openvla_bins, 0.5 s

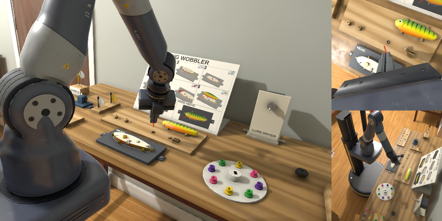R -42 28 774, -15 64 75, 98 1 18, 1. Base. Camera 421, 9 -92 -38

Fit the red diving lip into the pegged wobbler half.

101 126 123 128 191 159 0 128 128 128
